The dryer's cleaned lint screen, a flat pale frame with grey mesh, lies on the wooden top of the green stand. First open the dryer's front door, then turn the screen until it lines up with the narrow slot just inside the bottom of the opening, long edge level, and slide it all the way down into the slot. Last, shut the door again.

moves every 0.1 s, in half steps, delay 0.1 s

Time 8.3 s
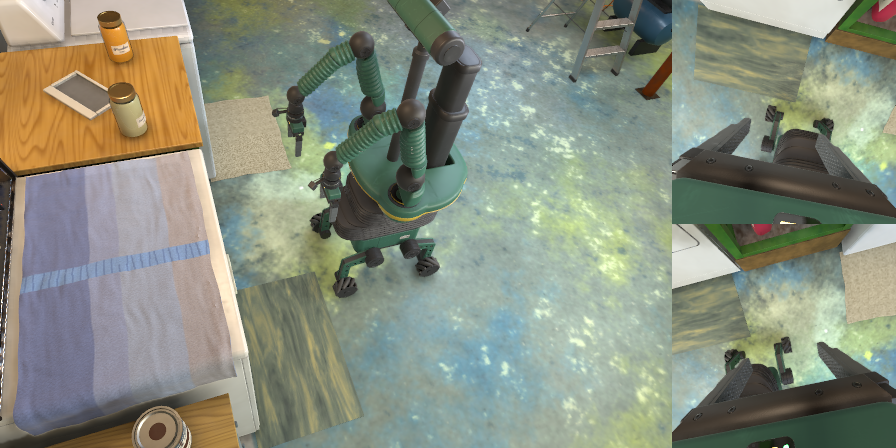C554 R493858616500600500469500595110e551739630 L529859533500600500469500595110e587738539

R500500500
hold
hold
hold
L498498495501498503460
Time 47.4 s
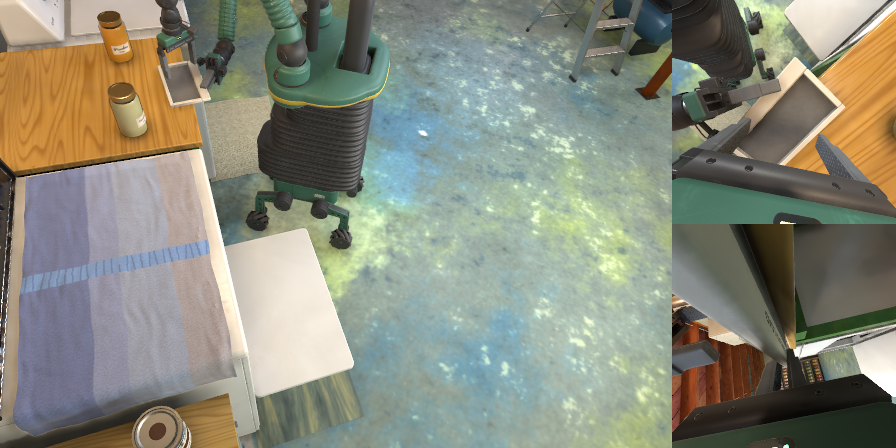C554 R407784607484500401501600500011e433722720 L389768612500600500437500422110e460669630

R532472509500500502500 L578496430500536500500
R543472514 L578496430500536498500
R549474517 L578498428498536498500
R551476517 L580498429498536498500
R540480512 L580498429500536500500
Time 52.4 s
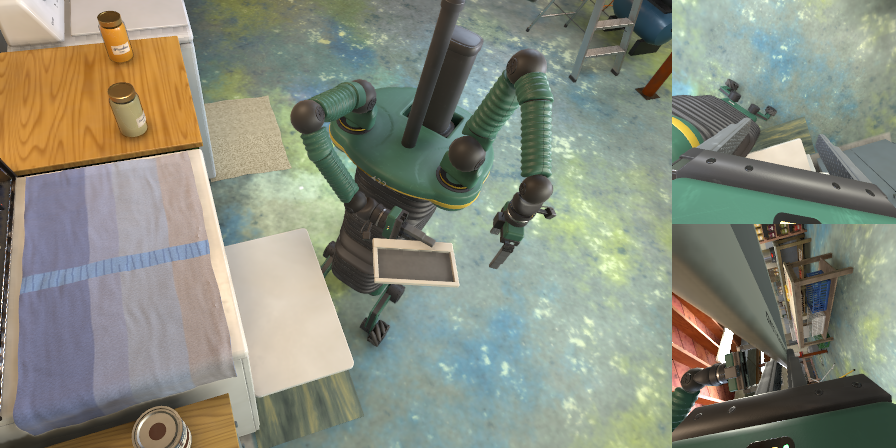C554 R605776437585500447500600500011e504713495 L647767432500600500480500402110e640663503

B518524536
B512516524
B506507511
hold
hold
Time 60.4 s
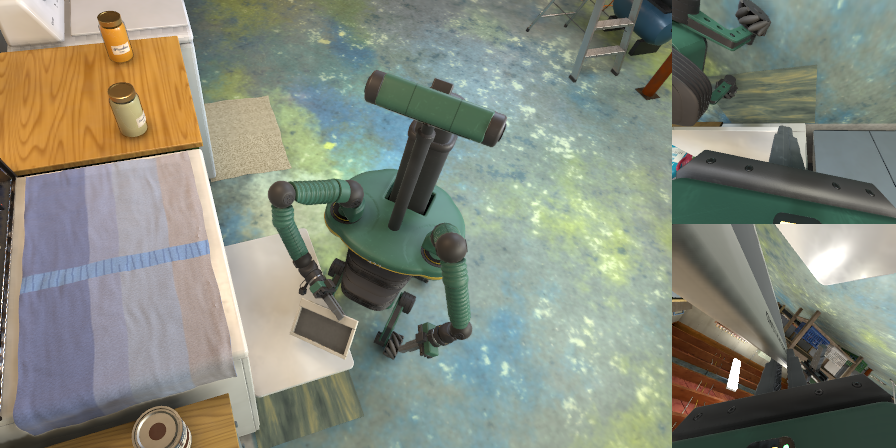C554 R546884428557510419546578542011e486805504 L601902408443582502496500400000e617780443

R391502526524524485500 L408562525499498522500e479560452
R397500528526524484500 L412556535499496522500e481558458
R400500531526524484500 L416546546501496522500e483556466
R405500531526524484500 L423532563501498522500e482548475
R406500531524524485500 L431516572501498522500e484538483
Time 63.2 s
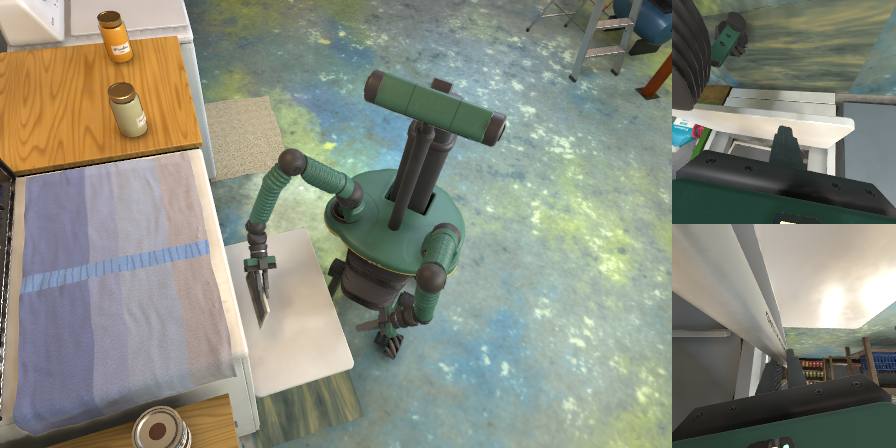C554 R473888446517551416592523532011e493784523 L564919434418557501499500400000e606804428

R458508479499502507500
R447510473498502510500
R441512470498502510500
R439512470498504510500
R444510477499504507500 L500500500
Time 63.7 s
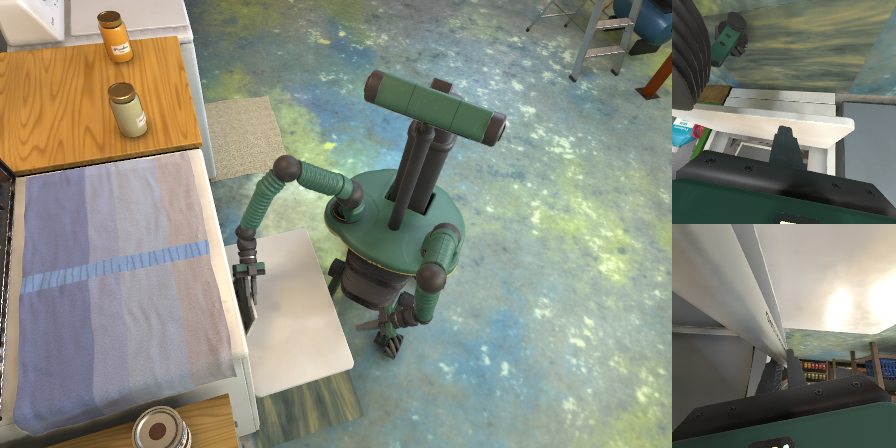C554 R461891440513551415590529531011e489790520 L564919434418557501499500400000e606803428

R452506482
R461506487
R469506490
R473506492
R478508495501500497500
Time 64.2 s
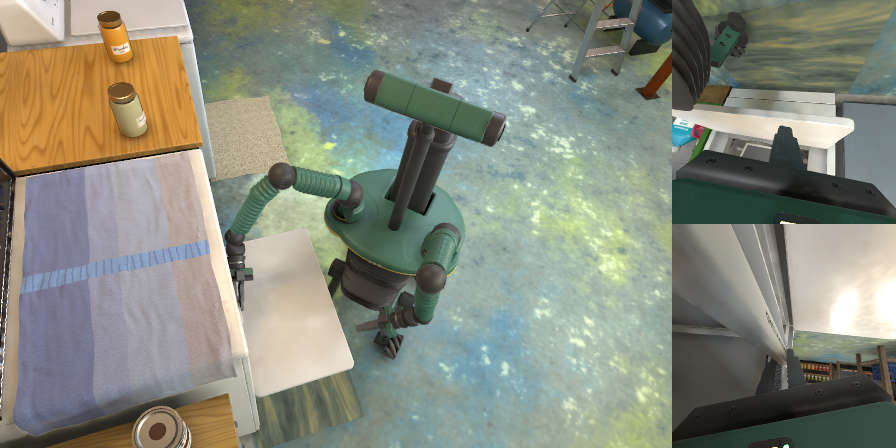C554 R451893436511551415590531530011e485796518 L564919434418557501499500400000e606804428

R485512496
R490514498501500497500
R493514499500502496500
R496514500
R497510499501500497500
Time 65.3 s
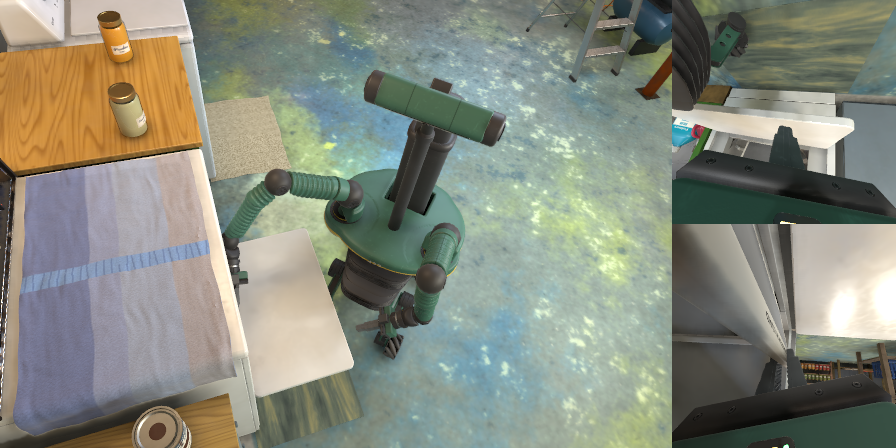C554 R447897434513551415591527530011e482802516 L564919434418557501499500400000e606804428

R496508500501500497500
R491514500502500495500
R488518497503500492500
R486522498504500489500
R486526498503500488500
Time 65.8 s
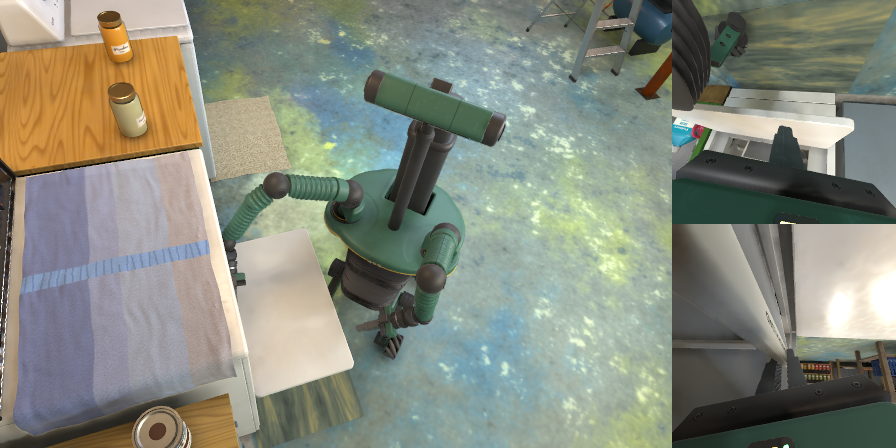C554 R445900434515552416592523531011e481806515 L564919434418557501499500400000e606804428

R485532496503502488500
R487532495503502488500
R488532497503500488500
R488532499503500488500
R490534498504502489500
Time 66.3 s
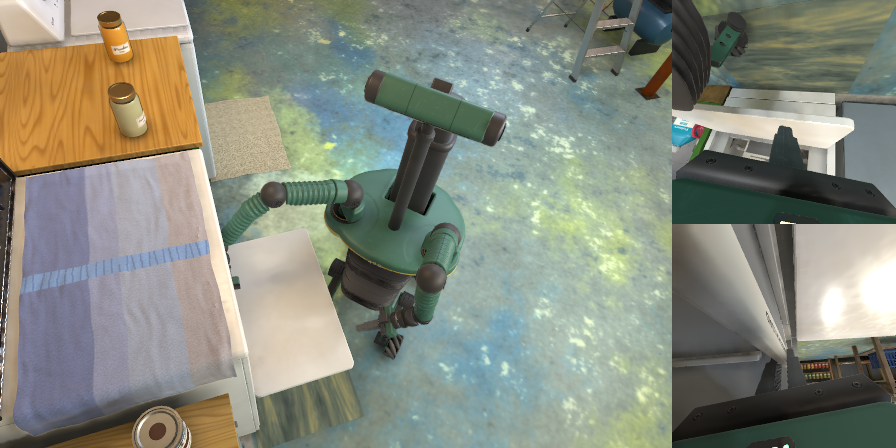C554 R442907433521553418594512532011e478815512 L564919434418557501499500400000e606804428

R490534498502502490500
R493534499502500490500
R493536499502500490500
R495534498502500490500
R495532498
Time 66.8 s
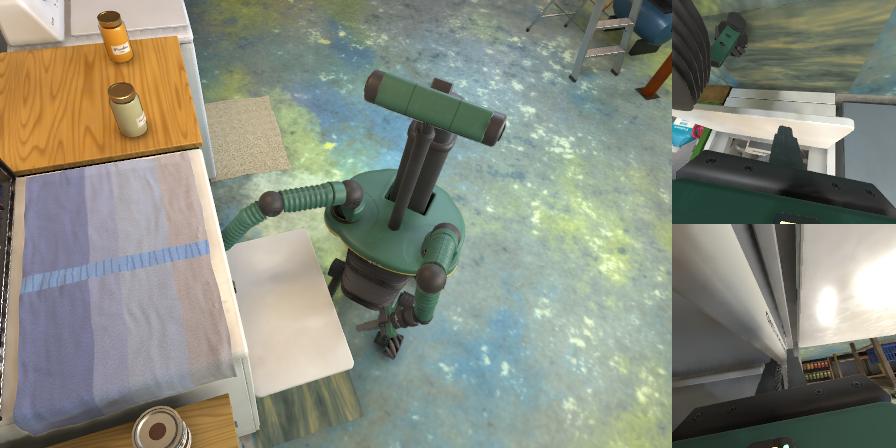C554 R439915432525554420595504532011e476826510 L564919434418557501499500400000e606804428

R497530499501502493500
R498528501
R501524502
R498514501
R500512500
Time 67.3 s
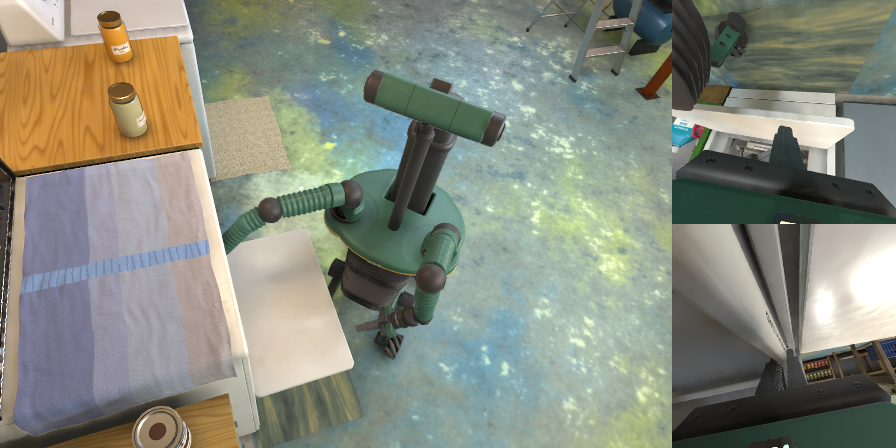C554 R439921432527553420595500531011e476834509 L564920434418557501499500400000e606804428

R500512500
R498510501
R498506501
hold
hold
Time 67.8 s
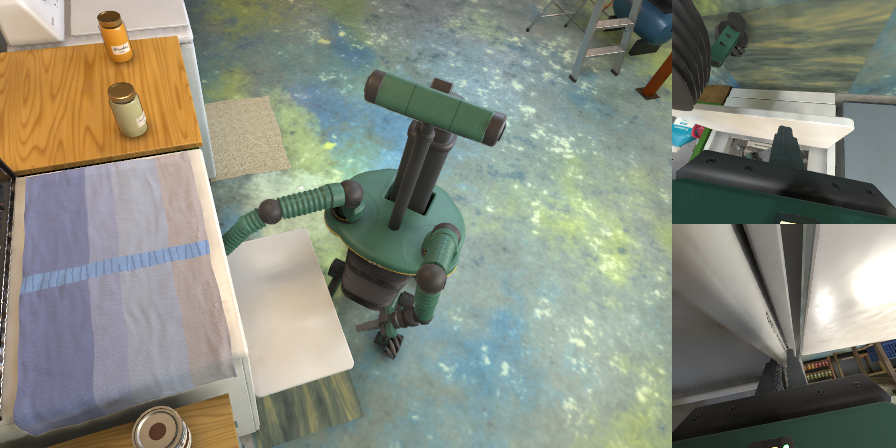C554 R439923432526554420595500531011e476836509 L564919434418557501499500400000e606804428

hold
R500504500500500500527
R500502500 L497502499
L497504499
R498496501 L496514502
R498494501 L495528502
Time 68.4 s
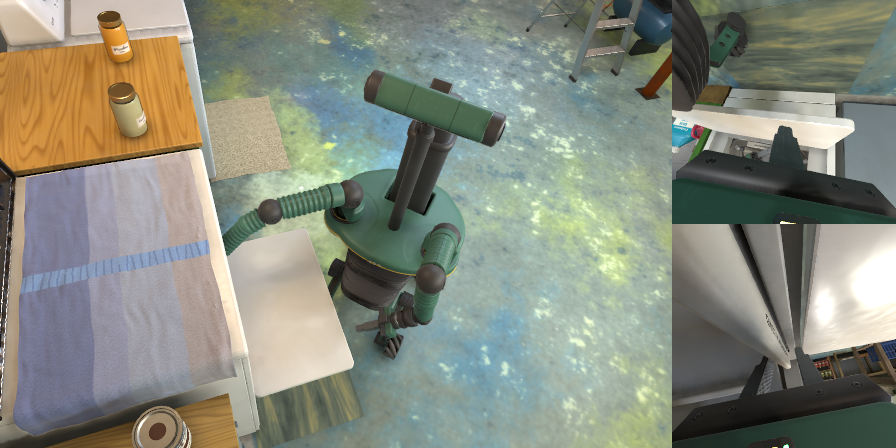C554 R439923432526554420595500531038e476836509 L564920434418557501499500400000e606804428

R498490501 L492546501500502500500
R501482502 L490556502
R505472502 L488564503
R511462504 L486564502e483570490
R526458510 L485560500499502498500
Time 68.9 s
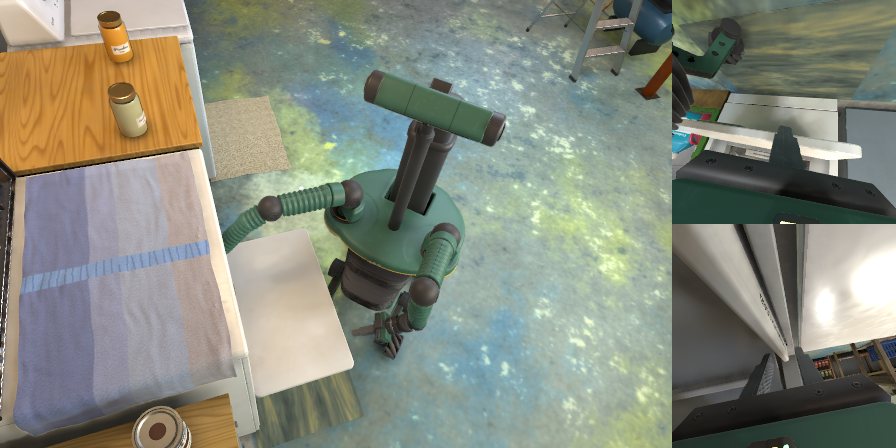C554 R440919432526554420595500531038e476832509 L561934435418557502498500400000e604817424

R547458516e513422505 L479550498
R570462524e518414507 L473536494
R587470529 L465526491
R598474533 L462516488
R599476535 L459510487
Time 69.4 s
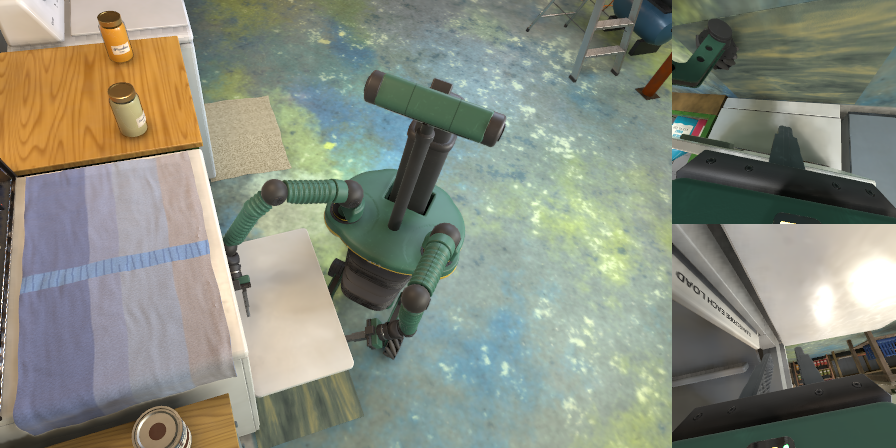C554 R453910437525554420595501531038e479812512 L555945433418557503497500400000e599829424

R588480531 L461506487
R575484526 L466506489
R555488519 L477504493
R534492513 L485500496
R518496505 L492500497
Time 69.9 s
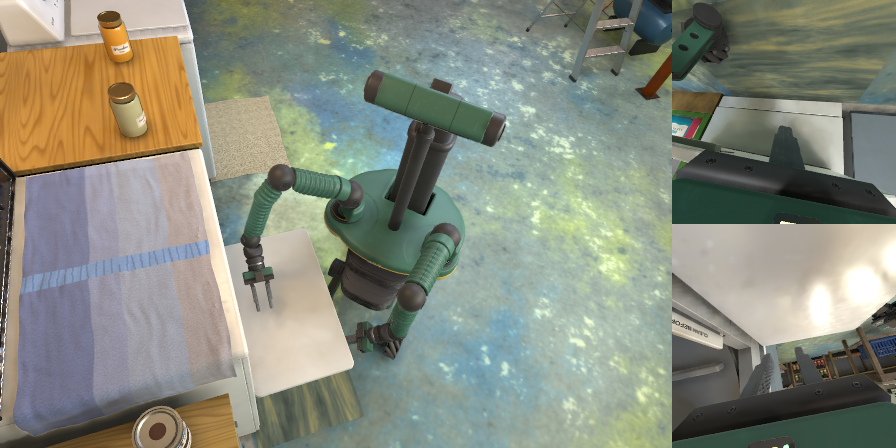C554 R475904444526554420595501531038e485798517 L546947430418557502497500400000e596830425

hold
R500500500
hold
hold
hold
R499490513500500500540
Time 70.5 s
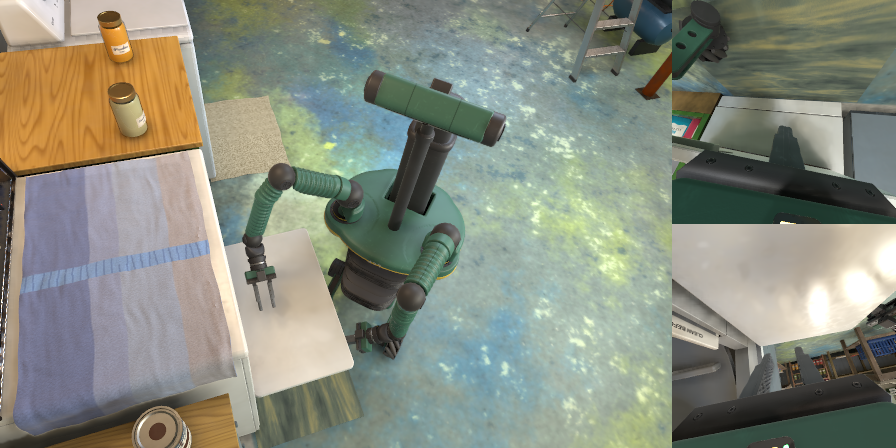C554 R477904444526554420595500531038e485797517 L545947430418558502497500400000e596830425

R500478529500500500540
R499458553500500500540
R499444572500500500540 L500496500
R500434583499500498533 L501490502
R501430587 L501484502
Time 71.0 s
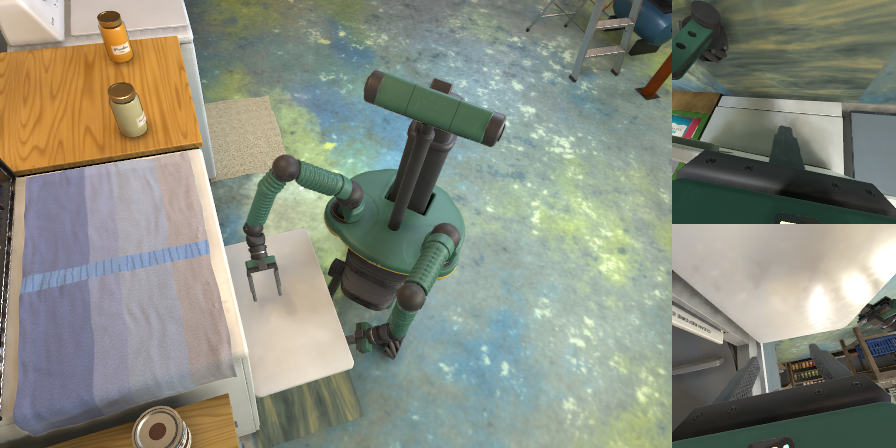C554 R477898452526554420595501531084e489789523 L545947430418558502497500400000e596830425

R500428590 L501472502499500503500
R501428591500498500500 L501456502
R501428591 L496428500500498504500
R502428593 L490402498499498507500e507420516
R501428591 L485388496498496510500
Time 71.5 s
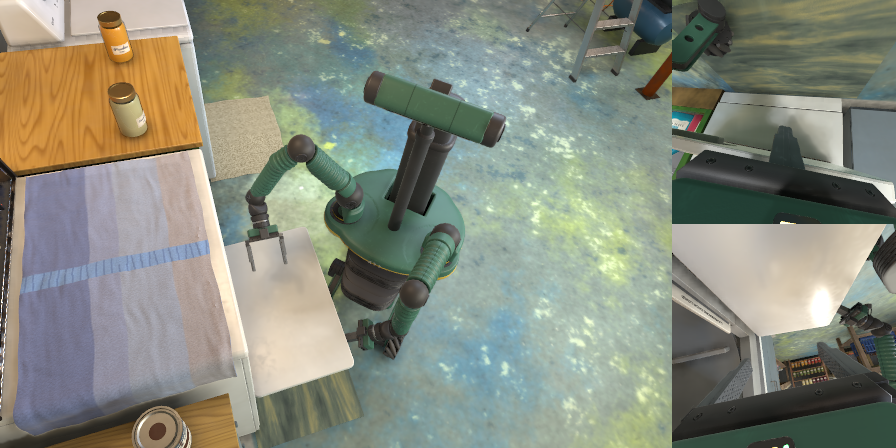C554 R477878478525554420595501531110e502775534 L546939431417556502498501400000e598822426

R501428591 L480380494498496510500
R501428591 L474378492498496510500
R499428592 L469378490499496512500
R499430592 L462382488499496512500
R501430591 L457386486496496511500
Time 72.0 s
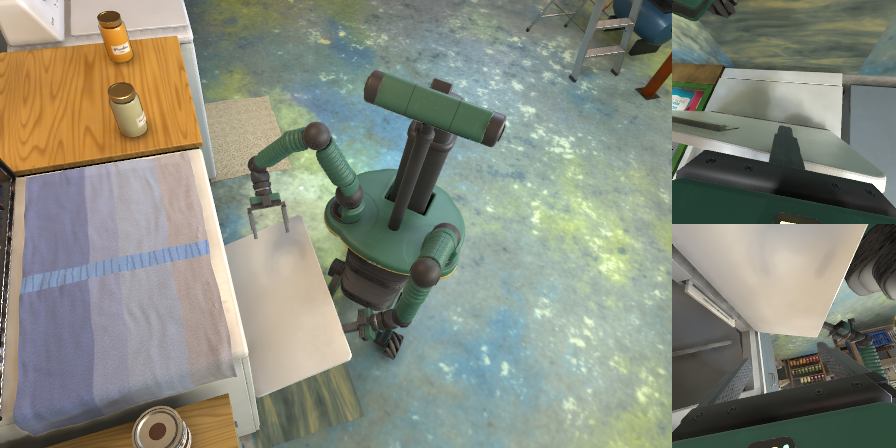C554 R478861499526554420595501531110e514768541 L541914429414550499502501400000e602799433

R502432589 L449388483496494511500
R502436582 L444392481497494512500
R500450564 L436398480497494512500e509450551
R499468542 L431398478497496512500e506460548
R499486522 L426402476498496514500
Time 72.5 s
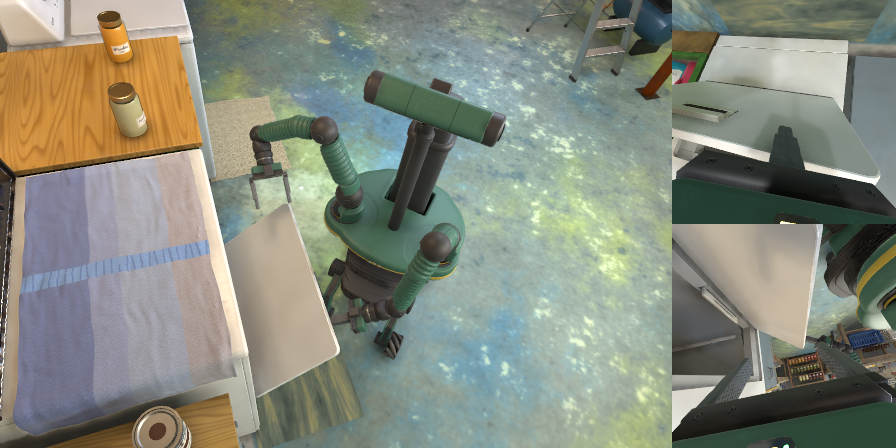C554 R478842522526554420595500531110e519766545 L527885424410542493507501400000e606782446

L421408474497494517500
R501498502 L415414472497494517500
L412422469496494515500
L407430469496494515500
L405440468496494515500
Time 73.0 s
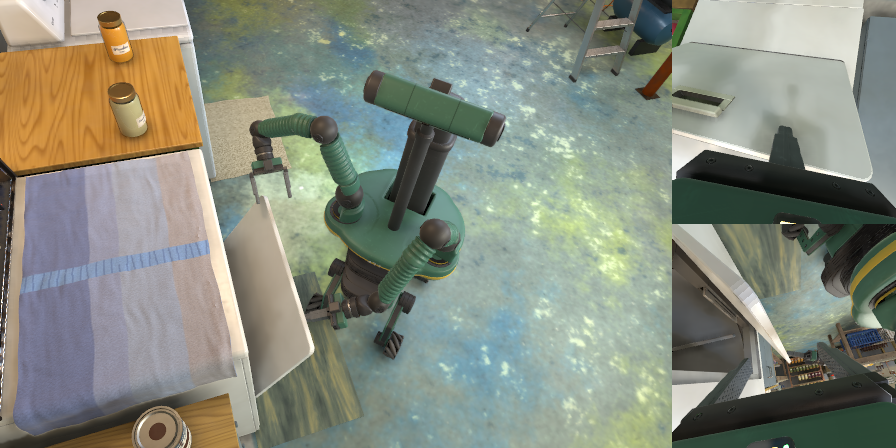C554 R478841525526554420595500531110e519766546 L505864417407534489512501401000e605778453

L402448467495496513500
L401456465497496512500
L407466467499494512500
L417474471498494510500
L433482477497496508500
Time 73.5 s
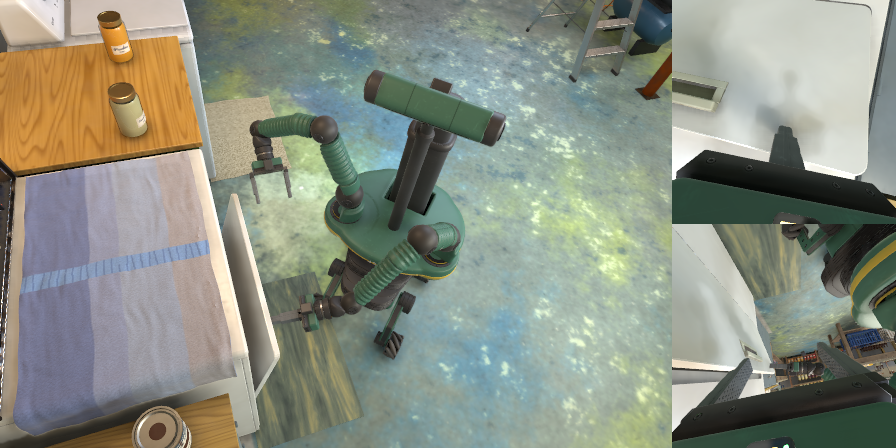C554 R478841525526554420595500531110e519766546 L480852409404524484517500401000e596785451

L445488481498498505500
L459494486499498503500
L468496488499498503500
L476498491499498503500
L479498492
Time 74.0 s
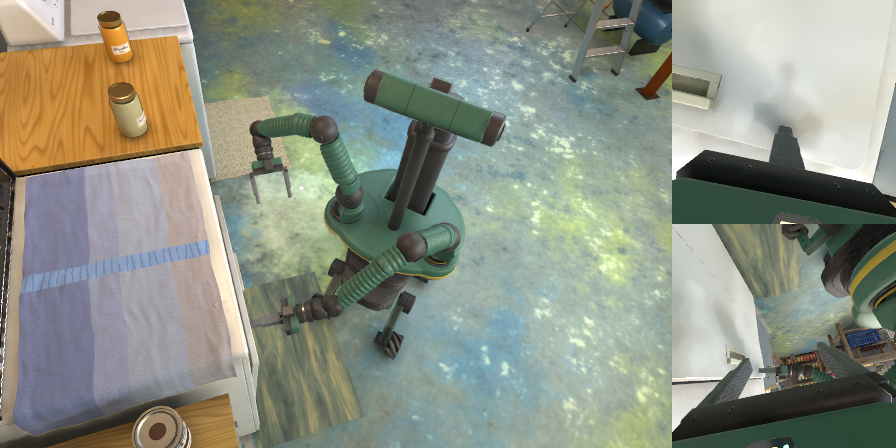C554 R478841525526554420595500531110e519766546 L467850405404519481519500402000e589793449

L482500493
L482502495498500501500
L479502492499500503500
L474502492
L474500492
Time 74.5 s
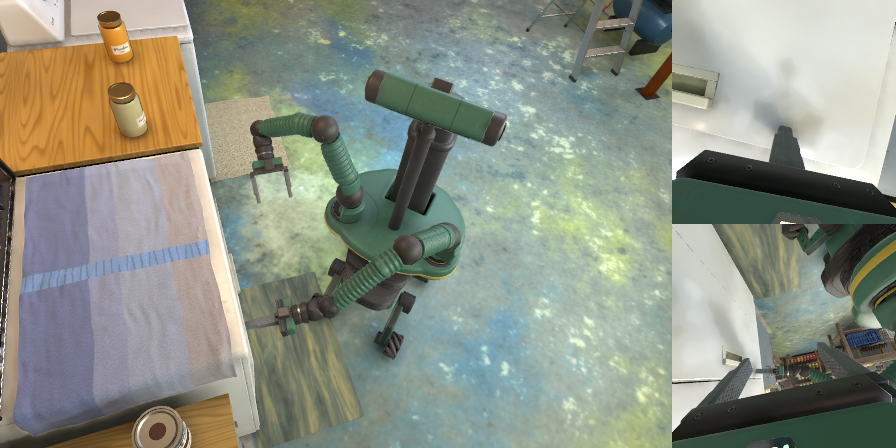C554 R479840525526554420595501531110e519766546 L464849403403517481520500402000e587796448

L474502492
hold
hold
hold
hold
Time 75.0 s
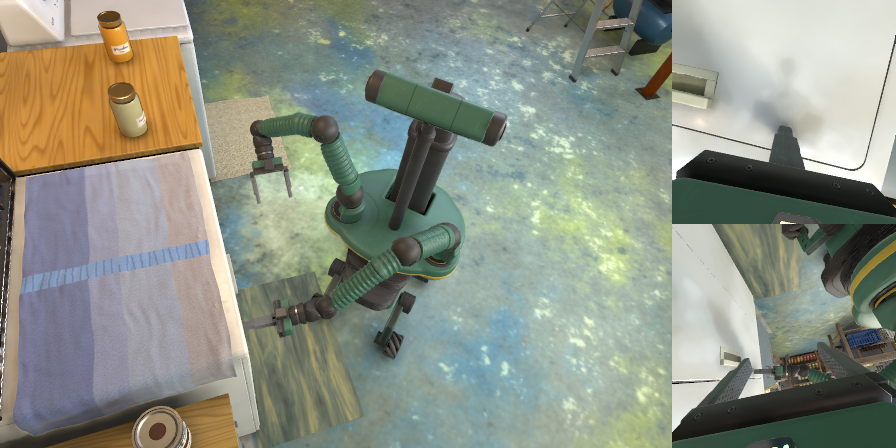C554 R479840525526553420595500531110e519766546 L462849403403517480520500402000e586798448

hold
hold
R495502498
R492502497
hold
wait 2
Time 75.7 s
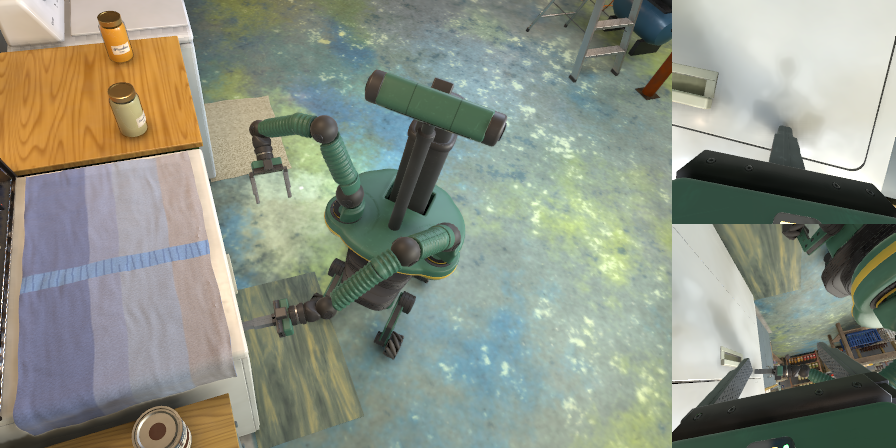C554 R478840525526553420595500531110e518766546 L462849403403517480520500402000e586798448

L497502499
L511502504500498500540
L536502512500500500540
L561500519500500500540
R500500500 L580500523502500499540
L588502531501500497540
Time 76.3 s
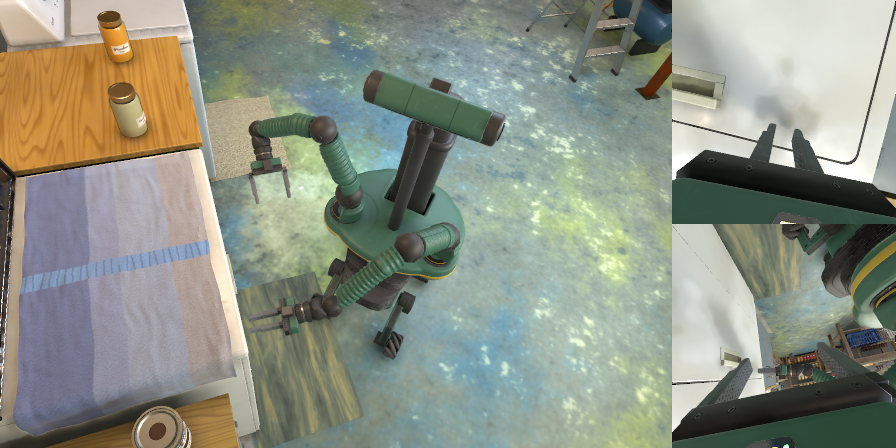C554 R478841525526553420595500531110e518766546 L467849404403517480520500402029e589792449

L585502530499500498540
L572502525500502500540
L551504517502502499530
L531504510
L514504507
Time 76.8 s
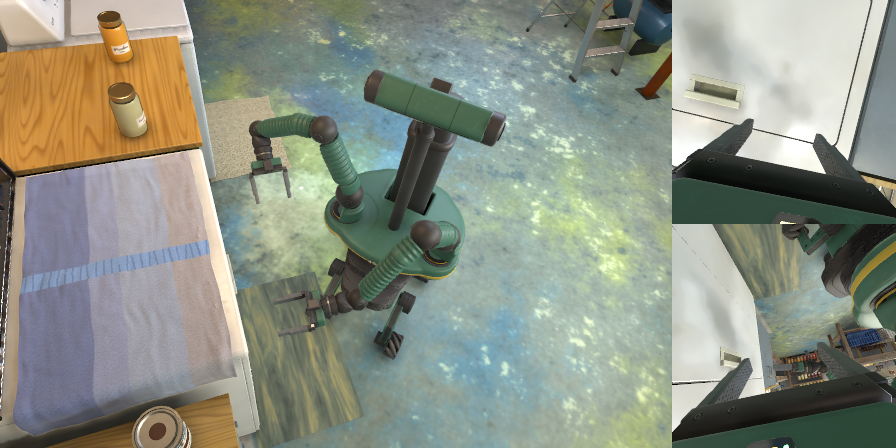C554 R478841525526553420595500531110e518766546 L488849411403517480520500402108e599781453

L505502502
hold
hold
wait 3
L499502498
hold
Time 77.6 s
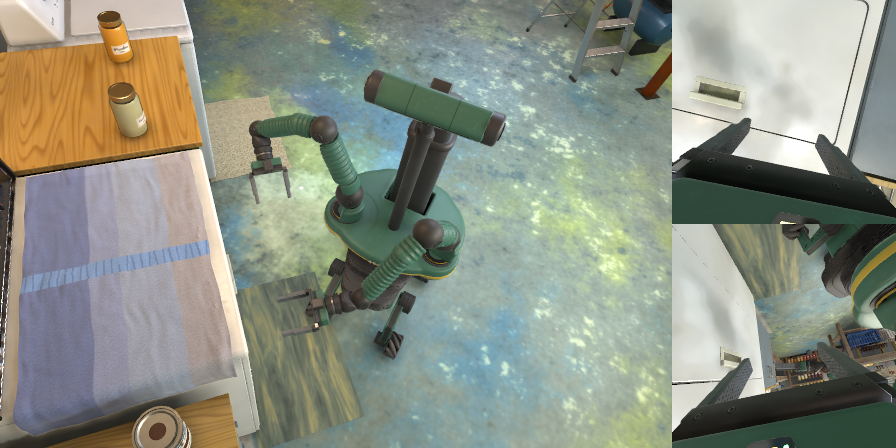C554 R478841525526554420595500531110e518766546 L490849412403517480520500402109e600780454

hold
L497500499
hold
hold
hold
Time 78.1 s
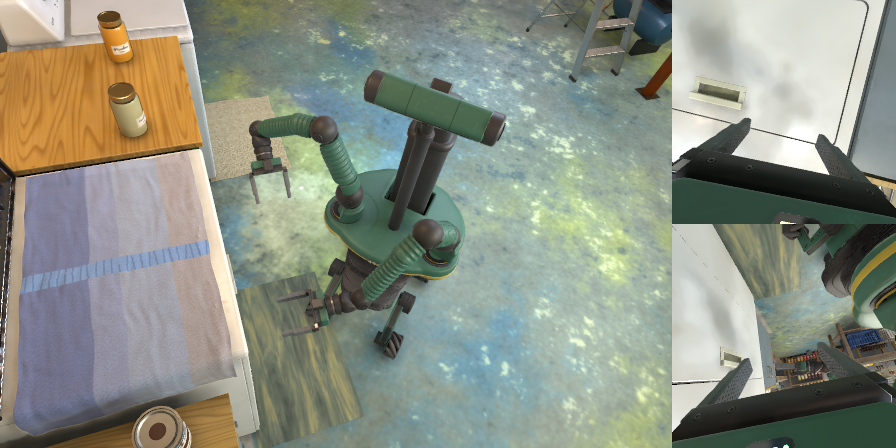C554 R478841525526554420595500531110e518766546 L490849412403517480520500402109e600780454

hold
hold
hold
hold
hold
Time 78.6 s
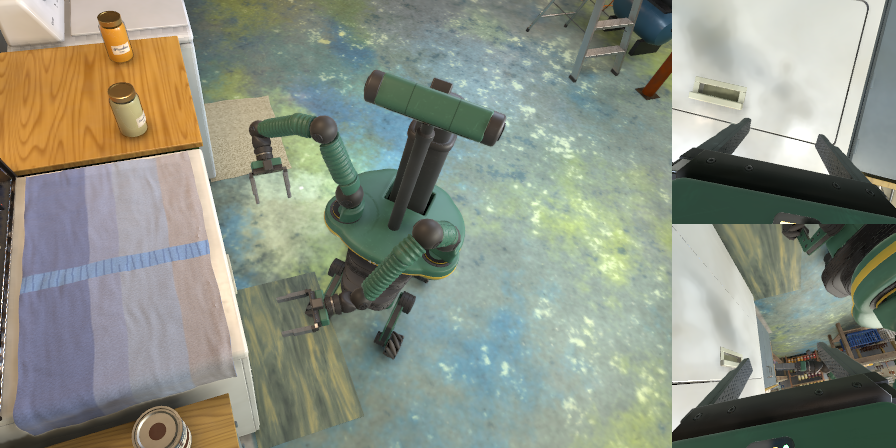C554 R478841525526554420595500531110e518766546 L490849412403517480520500402109e600780454

done
